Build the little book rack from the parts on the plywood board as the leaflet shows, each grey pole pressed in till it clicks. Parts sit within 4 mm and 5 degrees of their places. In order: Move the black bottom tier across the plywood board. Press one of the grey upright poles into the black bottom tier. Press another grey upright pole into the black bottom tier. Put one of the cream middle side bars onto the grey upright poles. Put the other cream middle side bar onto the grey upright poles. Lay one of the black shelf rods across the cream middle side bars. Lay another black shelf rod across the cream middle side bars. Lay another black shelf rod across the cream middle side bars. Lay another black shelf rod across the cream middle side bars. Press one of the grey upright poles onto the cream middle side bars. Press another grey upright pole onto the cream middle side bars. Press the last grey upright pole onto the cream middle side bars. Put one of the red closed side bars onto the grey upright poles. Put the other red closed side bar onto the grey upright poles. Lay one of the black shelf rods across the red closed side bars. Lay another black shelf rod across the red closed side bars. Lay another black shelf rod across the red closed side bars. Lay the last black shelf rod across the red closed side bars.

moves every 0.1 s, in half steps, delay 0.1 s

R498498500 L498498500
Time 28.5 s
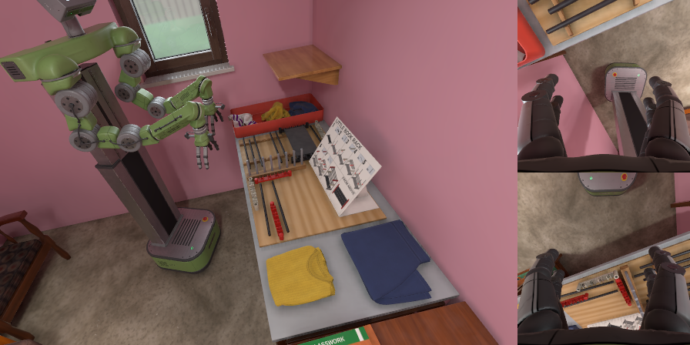C541 R412677495500600500521500598126t518426647i518574647m482574647r482426647e338630480 L409677569500600500480500402126t518574647i518426647m482426647r482574647e336639572

B502499501
B506497503
R498500498 L498500498 B513494506
B520491509
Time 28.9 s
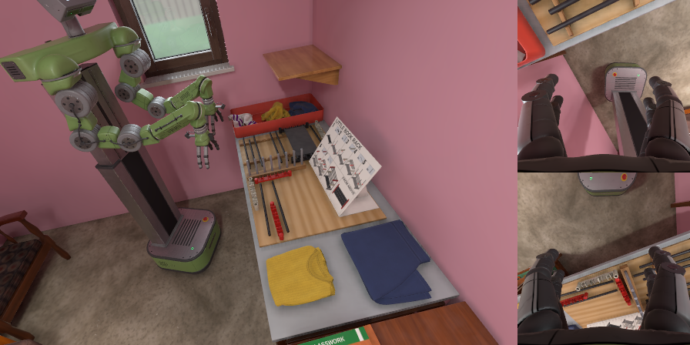C541 R413677495500600500520500598126t518426647i518574647m482574647r482426647e339630480 L409677569500600500480500402126t518574647i518426647m482426647r482574647e336639571

B527488513
B533485516
B539482518
B544480520
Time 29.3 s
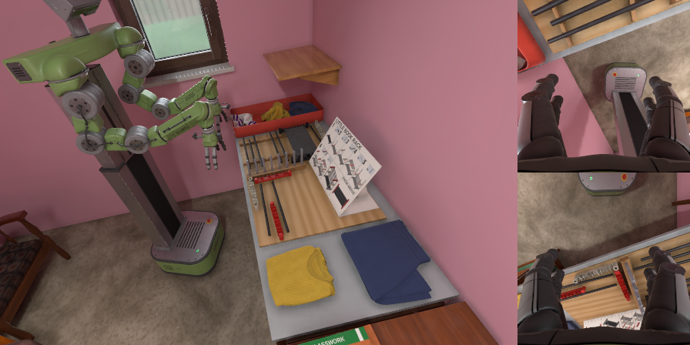C541 R424677492500600500516500599126t518426647i518574647m482574647r482426647e349630475 L418677566500600500484500401126t518574647i518426647m482426647r482574647e344639566

B548478522
B552477525
B556475527
B558474528
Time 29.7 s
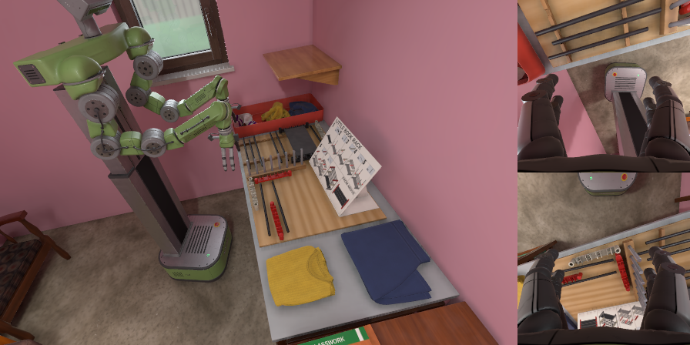C541 R445677487500600500510500600126t518426647i518574647m482574647r482426647e370630465 L434677560500600500491500400126t518574647i518426647m482426647r482574647e359639556

B560473528
B562473528
B563473529
B562473529
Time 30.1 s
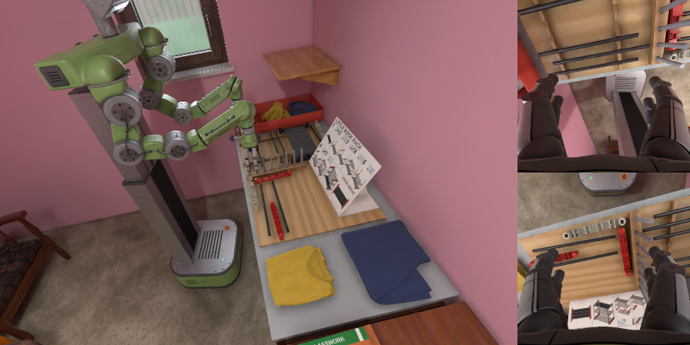C541 R471677483500600500501500600126t518426647i518574647m482574647r482426647e398630455 L454677555500600500499500400126t518574647i518426647m482426647r482574647e379639545

B561473529
B559474528
B556475527
B552476525
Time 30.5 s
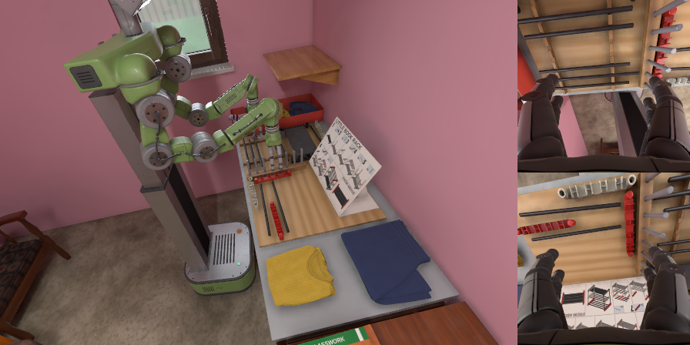C541 R494677481500600500494500600126t518426647i518574647m482574647r482426647e426630448 L471677552500600500506500400126t518574647i518426647m482426647r482574647e400639535

R496498501 B549478523
B545480521
B539482518
B534484516
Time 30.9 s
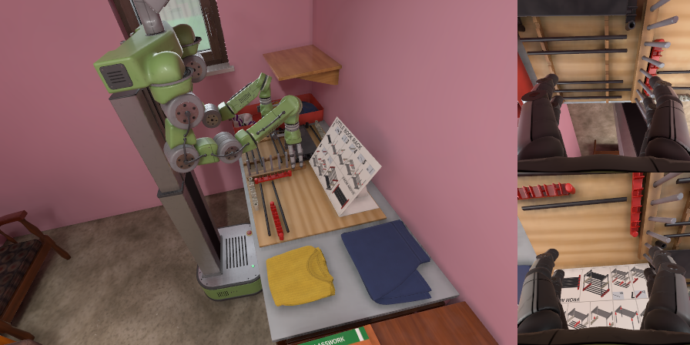C541 R517677481500600500487500599126t518426647i518574647m482574647r482426647e450630443 L489677550500600500514500401126t518574647i518426647m482426647r482574647e418639529

B528488513
B522491510
B514493507
B507496504
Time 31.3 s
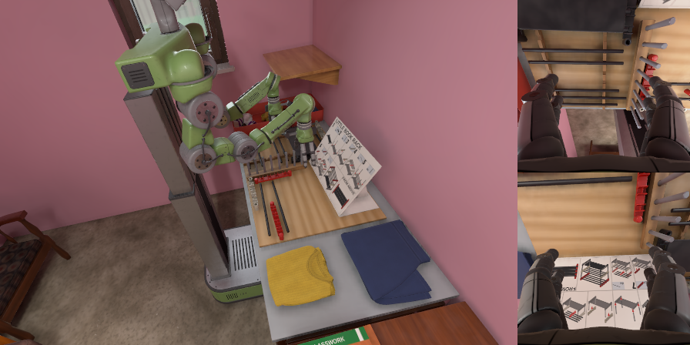C541 R529678482500600500483500599126t518426647i518574647m482574647r482426647e464630441 L499677550500600500517500402126t518574647i518426647m482426647r482574647e428639526

hold
hold
hold
hold
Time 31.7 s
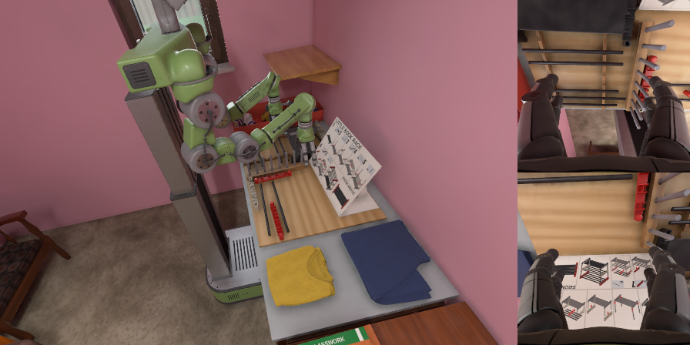C541 R529677482500600500483500598126t518426647i518574647m482574647r482426647e466630441 L499677550500600500518500402126t518574647i518426647m482426647r482574647e430639525

hold
hold
hold
hold
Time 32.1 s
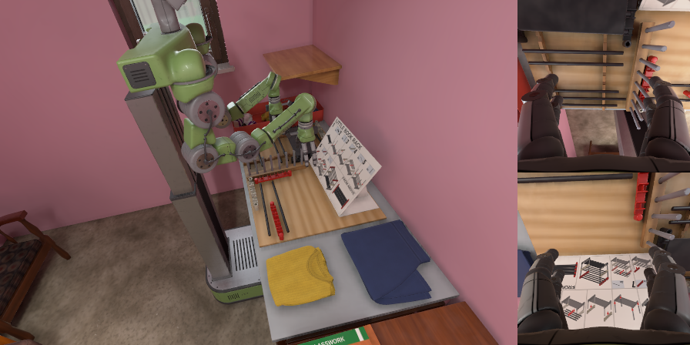C541 R530678482500600500483500598126t518426647i518574647m482574647r482426647e466630441 L499677550500600500518500402126t518574647i518426647m482426647r482574647e430639525

hold
hold
hold
Lt500505498i500495498m500495498r500505498
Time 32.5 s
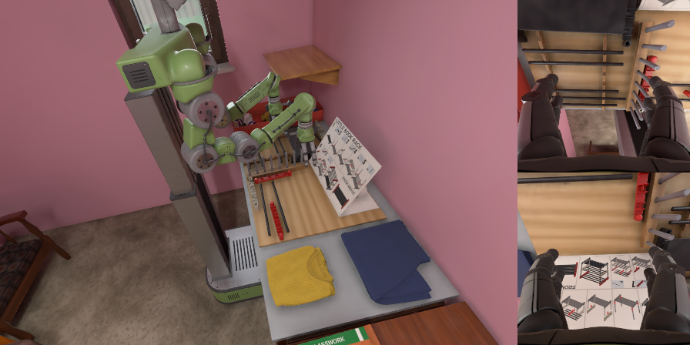C541 R529677482500600500483500598126t518426647i518574647m482574647r482426647e466630441 L499677550500600500518500402126t518574647i518426647m482426647r482574647e430639525

Lt500514492i500486493m500486493r500514493
Lt500523485i500477486m500477486r500523486
Lt500521483i500477484m500477484r500523484
Lt500514488
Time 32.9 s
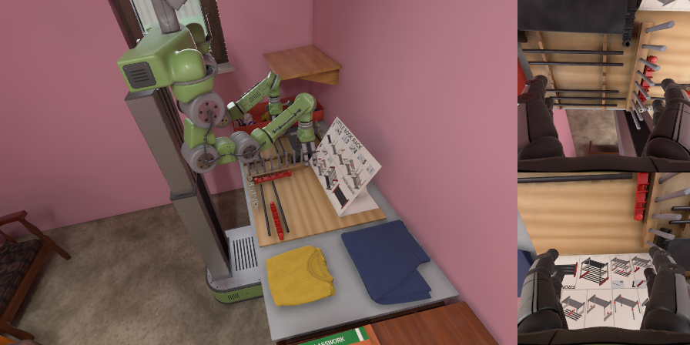C541 R530677482500600500483500598126t518426647i518574647m482574647r482426647e466630441 L499677550500600500518500402126t518588639i518413640m482413640r482587640e430639525

Lt500505494
hold
hold
R502498478t500503500i500498500m500498500r500502500 L505506504500492500500t500498502i500503502m500503502r500497502
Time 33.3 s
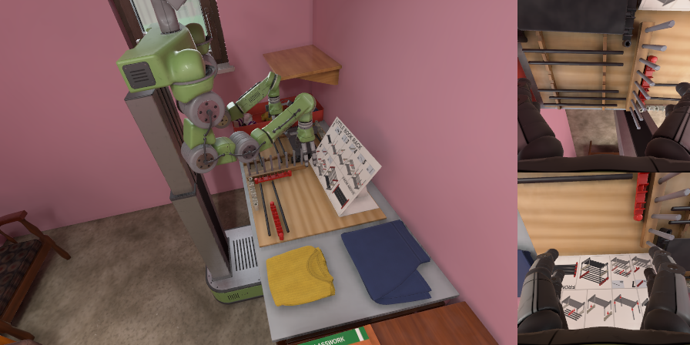C541 R529677482500600500483500598126t518426647i518574647m482574647r482426647e466630441 L499677550500600500518500402126t518600627i518399629m482399629r482601629e430639525

R505498452t500508500i500492500m500492500r500508500 L512512508500484500500t500492507i500510506m500510506r500490506e515504506
R509498426t500512500i500488500m500488500r500512500 L519520514500474500500t500497503i500501501m500501501r500499501e521504508
R511496408t500510500i500489500m500489500r500511500 L525524515500468500500t500488507i500518510m500518510r500482510e524506509
R512496397t500508499i500489499m500489499r500510499 L528528518501464498500t500497502i500502501m500502501r500498501e526508511
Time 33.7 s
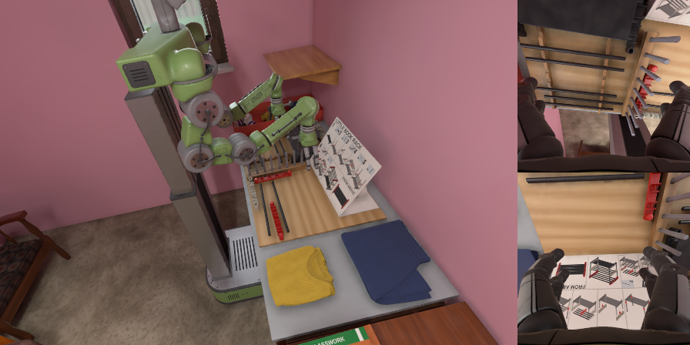C541 R531677474500600500483500598115t518434647i518566647m482566647r482434647e464630438 L501680552499600500528500404126t518595632i518404633m482404633r482596633e433640526

R513496394t500505500i500489500m500489500r500511500e489508472 L528528518501464498500t500496503i500503501m500503501r500497501e524504511
R513496394t500505500i500489500m500489500r500511500 L528528520501464498500i500499499m500499499r500501499e526508511
R511498393t500506500i500488500m500488500r500512500 L528528520501464498500i500503502m500503502r500497502
R511496393t500507500i500489500m500489500r500511500 L528528520502464499500t500484508i500533513m500533513r500467513
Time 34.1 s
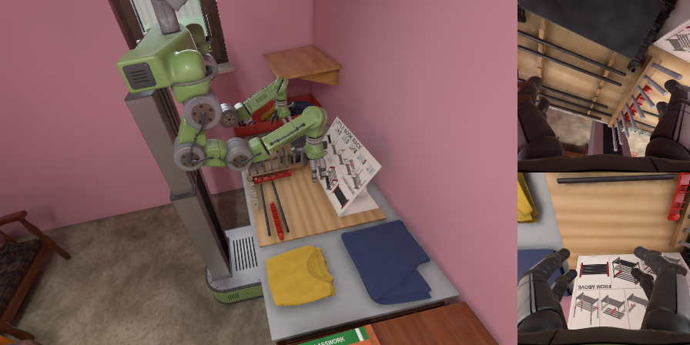C541 R534677452500600501483499598093t518443647i518552647m482552647r482448647e461631431 L508686556499600499552500415126t518590635i518409636m482409636r482591636e438641528

R512496391t500508500i500489500m500488500r500511500e505502481 L528530520500462500500t500500501i500501501m500501501r500499501e515508506
R513496394t500509500i500488500m500488500r500512500 L528530520500462500500t500492504i500512505m500512505r500488505
R513496396t500509500i500488500m500488500r500512500 L529528521500462500500t500507497i500485493m500485493r500515493
R512496406t500509500i500488500m500488500r500512500 L530528519502464499500
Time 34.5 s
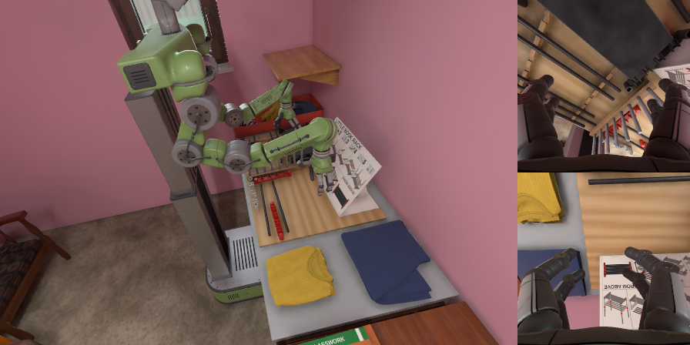C541 R537676427500600501483499598066t518455647i518536647m482536647r482463647e462631427 L515693561499600499575500434126t518583640i518423643m482423643r482577643e444643531

R508496419t500510500i500495500m500495500r500505500 L528530520502464499500
R507496438t500512500i500494500m500495500r500506500 L528528520501464498500
R504496455t500512500m500497500 L528528520501464498500
R501498475t500505499i500490498m500490498r500510498 L528530520501462498500
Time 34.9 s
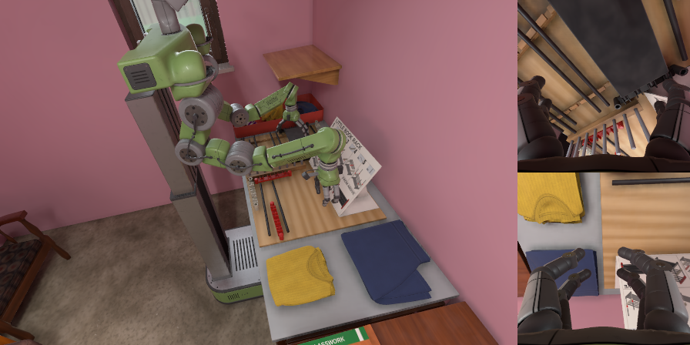C541 R540675412500600501483499598044t518468647i518528647m482528647r482472647e465629423 L521700565499600500590500456126t518589637i518412638m482412638r482588638e450645534

Rt500521493i500468487m500468487r500532487 L528530520501462498500
Rt500502500i500498500m500498500r500502500 L527528522501464498500
Rt500499502i500510503m500510503r500491503 L528528520500464500500
Rt500492503 L528528520500464500500
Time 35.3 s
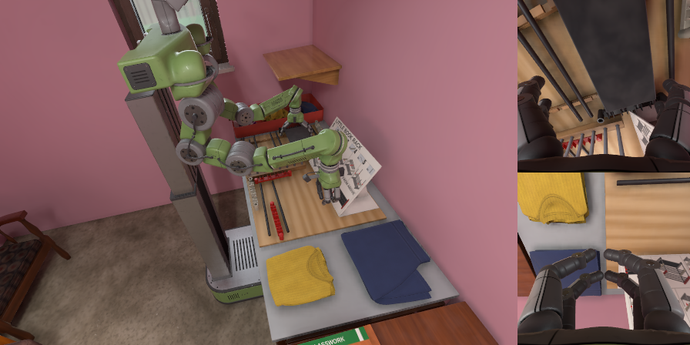C541 R540675410500600500483500598016t518480645i518512643m482512643r482488643e465629423 L527706570500600500598500482126t518589637i518412637m482412637r482588637e457646537

Rm500509502 L528526520501464498500
L524524517501468498500
Ri500501500m500501500 L521522514501472498500
L516516511501478498500
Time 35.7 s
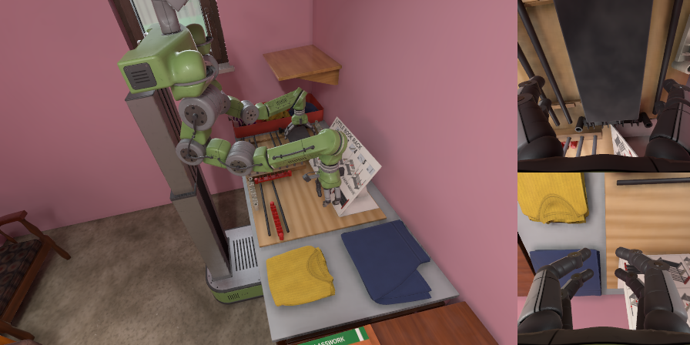C541 R540675410500600500483500598035t518474646i518525647m482525647r482475647e465629423 L533712574499600499600501506126t518589637i518412637m482411637r482589637e463646541

L510510507501484498500
L503504503
L499500502
L498500499500500500500
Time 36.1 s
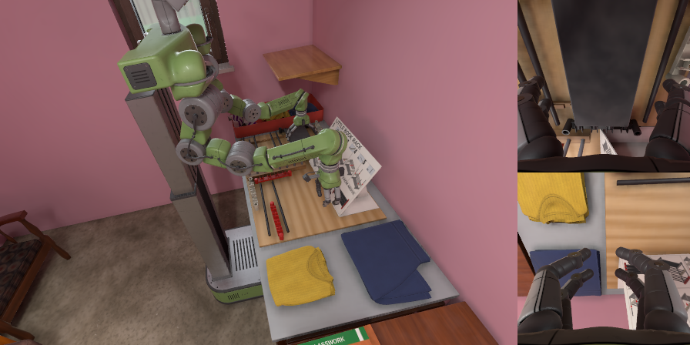C541 R540675410500600500483500598035t518474646i518525647m482526647r482475647e465629423 L536714575500600500599500516126t518589637i518411637m482411637r482589637e466645542

hold
L498498499
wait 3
R496498499 L496496499
hold
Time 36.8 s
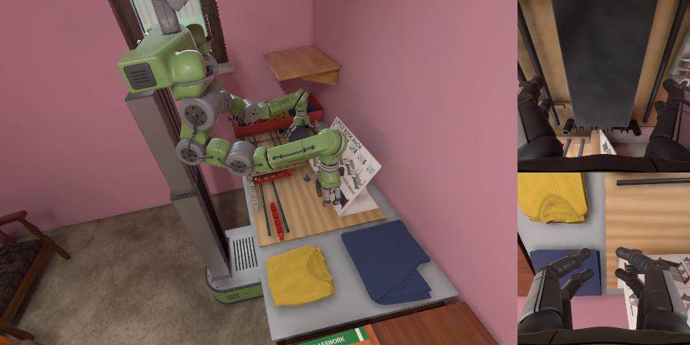C541 R540675410500600500483500598035t518474646i518525647m482526647r482475647e465629423 L535715575500600500599500516126t518589637i518411637m482411637r482589637e466645542

hold
R498498499
hold
L498508501t500497502i500502501m500502501r500498501
L499522502502498501500t500487506i500518508m500518508r500482508
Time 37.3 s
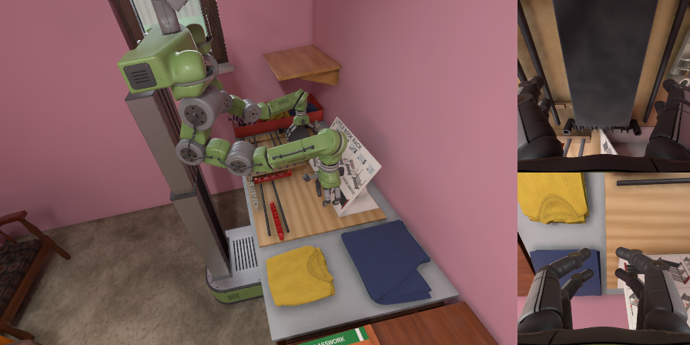C541 R540675410500600500483500598035t518474646i518525647m482526647r482475647e465629423 L535714575500600500599500516126t518589637i518412637m482412637r482588637e466645542

L499536502t500497502i500502501m500502501r500498501
L500544500t500490504i500514506m500514506r500486506
L498542499t500476507i500537508m500537508r500463508
L498534499t500498501i500504502m500504502r500496502
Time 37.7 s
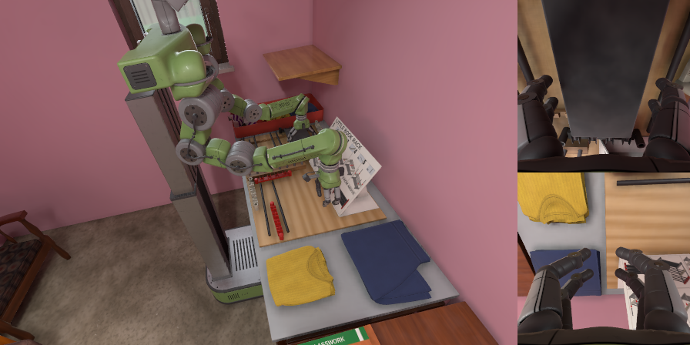C541 R540675410500600500483500598035t518474646i518525647m482526647r482475647e465629423 L535721576499600500599501517126t518581641i518420642m482420642r482580642e467646543

L496524499t500505500i500496500m500496500r500506500
Lt500516494i500484495m500484495r500517494
Li500483493m500483493r500513494
Lt500505497i500486493m500486493r500506496
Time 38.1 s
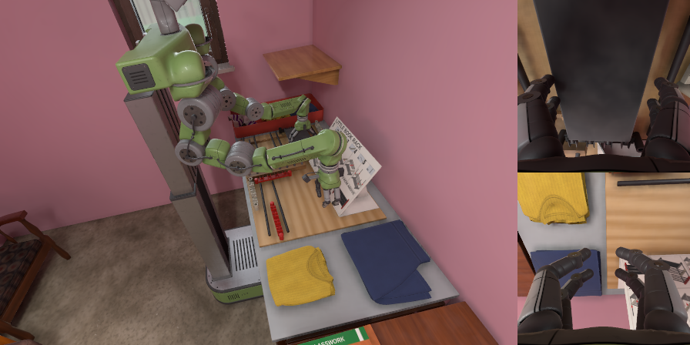C541 R540675409500600500483500598035t518474646i518525647m482526647r482475647e465629423 L536724576497600500599503517126t518583642i518418642m482418642r482582642e470644544

Li500497498m500497498
L496496499i500502501m500502501
Li500504502m500504502
Lt500494504i500507504m500507504r500497502
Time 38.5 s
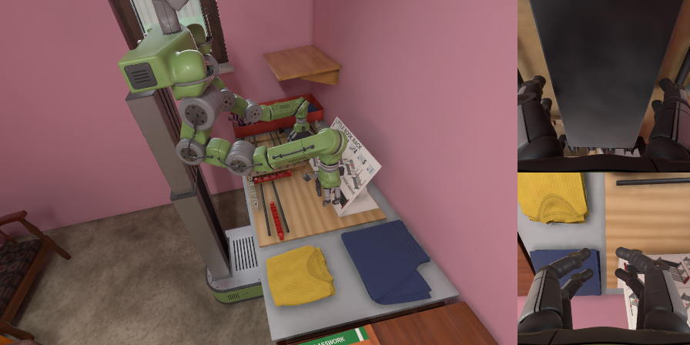C541 R540675410500600500483500598035t518474646i518525647m482526647r482475647e465629423 L535726576499600500599501517126t518585640i518413639m482412639r482585640e467646543

Li500508505m500508505r500495504
Lt500495503i500507504m500507504r500495503
Lt500496502i500507504m500507504r500494504
Li500502501m500502501r500494504
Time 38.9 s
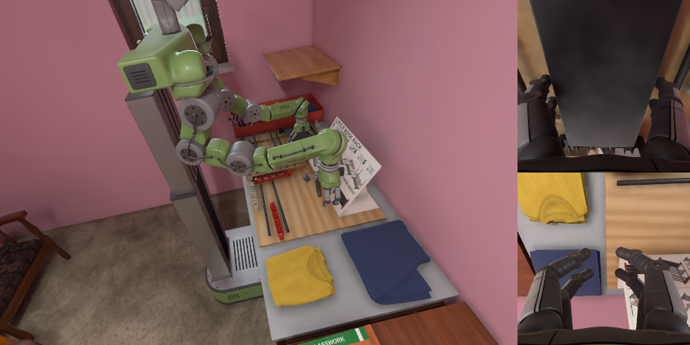C541 R540675410500600500483500598035t518474646i518525647m482526647r482475647e465629423 L535726575499600500599500517126t518579644i518419643m482419643r482581643e467646543

Lt500502498r500494503
Lt500497501i500511504m500511504r500491503
Lt500485504i500528508m500528508r500473507
Lt500473507i500546509m500545509r500456508
